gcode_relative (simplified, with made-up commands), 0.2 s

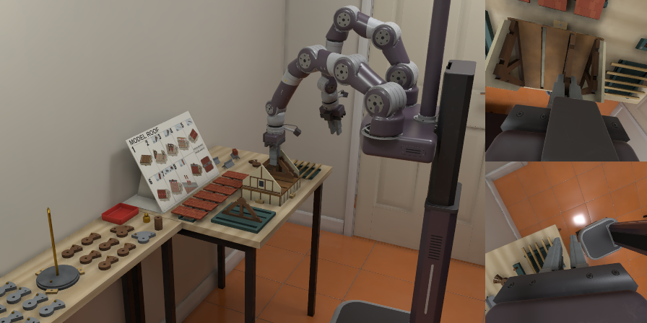R 319 -284 189, -15 -29 -94, -96 28 7, 18. L 494 -9 123, 0 0 -100, -7 -100 0, 11. Base. Camera -183 1937 948, 36 -86 -37, -92 -39 0

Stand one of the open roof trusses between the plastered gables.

T2 G91 G1 X-0.4 Y-1.6 Z-2.0 A3.0 B-1.9 C0.0 S0.4
